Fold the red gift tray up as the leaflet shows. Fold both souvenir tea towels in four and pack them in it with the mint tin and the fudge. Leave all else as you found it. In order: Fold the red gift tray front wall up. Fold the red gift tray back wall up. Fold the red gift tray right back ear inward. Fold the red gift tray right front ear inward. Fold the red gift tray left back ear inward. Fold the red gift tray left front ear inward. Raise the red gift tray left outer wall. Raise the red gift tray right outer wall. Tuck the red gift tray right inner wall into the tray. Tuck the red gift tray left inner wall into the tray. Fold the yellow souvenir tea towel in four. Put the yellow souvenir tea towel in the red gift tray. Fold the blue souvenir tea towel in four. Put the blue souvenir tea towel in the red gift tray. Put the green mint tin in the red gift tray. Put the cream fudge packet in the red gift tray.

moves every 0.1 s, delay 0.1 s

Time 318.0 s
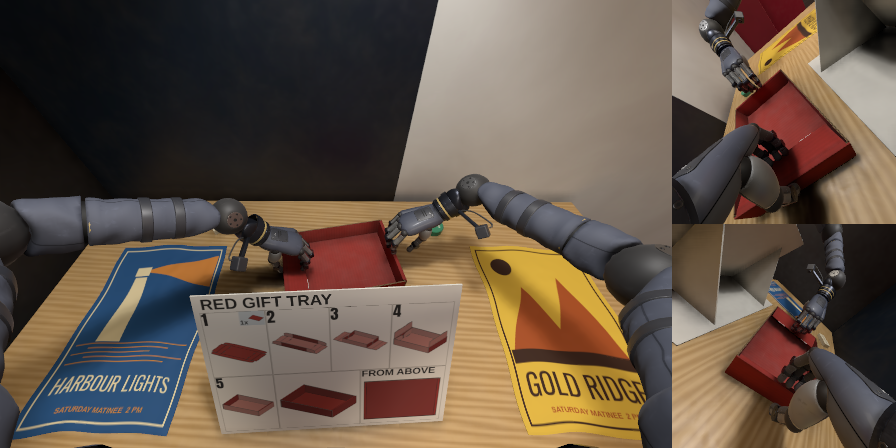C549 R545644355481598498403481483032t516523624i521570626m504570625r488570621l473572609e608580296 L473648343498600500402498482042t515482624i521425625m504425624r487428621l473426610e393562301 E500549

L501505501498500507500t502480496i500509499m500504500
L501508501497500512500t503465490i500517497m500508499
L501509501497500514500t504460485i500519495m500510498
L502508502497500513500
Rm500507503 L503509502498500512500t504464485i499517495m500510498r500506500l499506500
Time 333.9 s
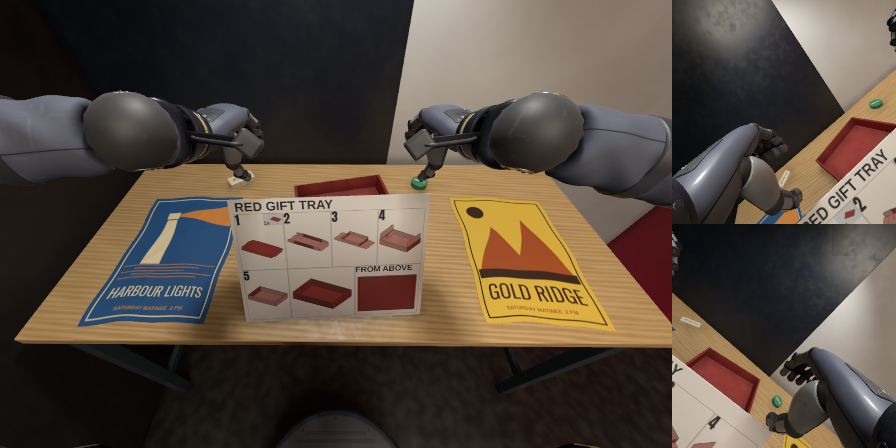C549 R537570351493593537484462591055t515512625i521582625m504582625r488582621l473584609e622545287 L463570351506593537484538409056t515489624i521418625m504418626r487418622l473416610e380531283 E500549

hold
hold
hold
hold
hold
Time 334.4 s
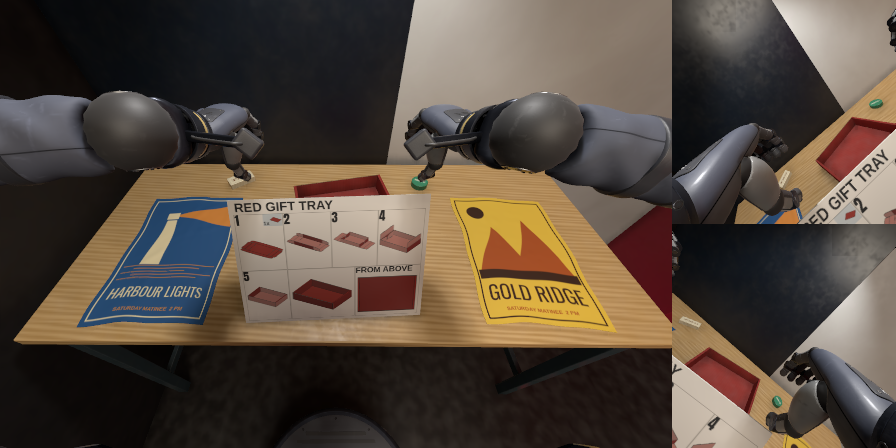C549 R537570351493593537484462591055t515512625i521582625m504582625r488582621l473584609e622545287 L463570351506593537484538409056t515489624i521418625m504418626r487418622l473416610e380531283 E500549

B500500496
B500500489
B500500481
B500500475
R502500500 L502500501 B500500468
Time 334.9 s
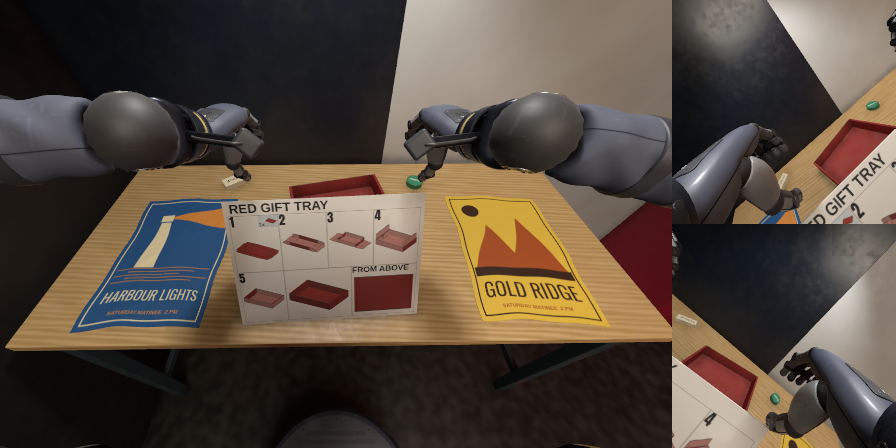C549 R537570351494593537484462591055t515512625i521582625m504582625r488582621l473584609e622545287 L463570351506593537484538409056t515489624i521418625m504418626r487418622l473416610e380531283 E500549

B500500461
B500500455
B500500450
B500500444
R501500500 L501500500 B500500438
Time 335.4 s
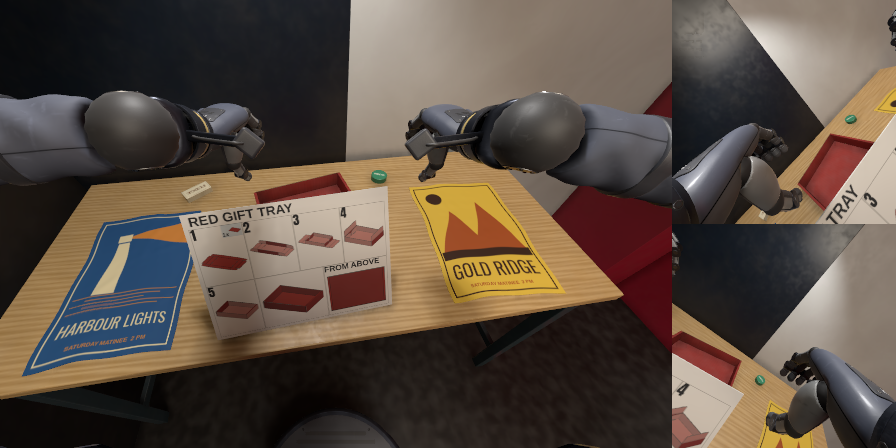C549 R538570350494593537484462591055t515512625i521582625m504582625r488582621l473584609e622545287 L463570351506593537484537409056t515489624i521418625m504418626r487418622l473416610e380531283 E500549

B500500434
B500500430
B500500426
B500500422
B500500420
